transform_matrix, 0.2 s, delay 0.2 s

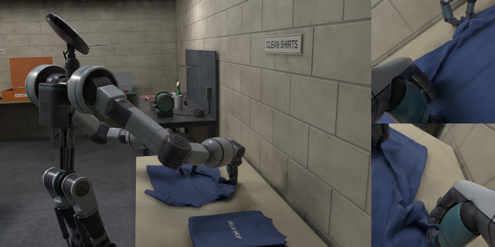R 575 -596 20, -1 1 -100, 90 43 -1, 2, tips 24 50 148, 30 71 151, 6 75 151. L 564 -286 22, 0 0 -100, -71 70 0, 33, tips 22 -32 153, 29 -84 155, 6 -86 154. Base. Camera -1045 -1544 774, 77 60 -22, 61 -79 -3
right matrix: -0.426 0.904 -0.010 0.575 0.904 0.426 0.005 -0.596 0.009 -0.007 -1.000 0.020; gripper: 0.002; thumb: 0.024 0.050 0.148; index: 0.030 0.071 0.151; middle: 0.006 0.075 0.151
left matrix: -0.702 -0.712 0.004 0.564 -0.712 0.702 0.000 -0.286 -0.003 -0.003 -1.000 0.022; gripper: 0.033; thumb: 0.022 -0.032 0.153; index: 0.029 -0.084 0.155; middle: 0.006 -0.086 0.154
base: 0.000 0.000 0.000

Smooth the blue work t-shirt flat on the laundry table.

right matrix: -0.426 0.905 -0.009 0.576 0.905 0.426 0.006 -0.596 0.010 -0.006 -1.000 0.017; gripper: 0.000; thumb: 0.025 0.069 0.142; index: 0.029 0.053 0.146; middle: 0.006 0.065 0.150
left matrix: -0.702 -0.712 0.003 0.564 -0.712 0.702 0.002 -0.286 -0.003 -0.001 -1.000 0.020; index: 0.029 -0.085 0.155
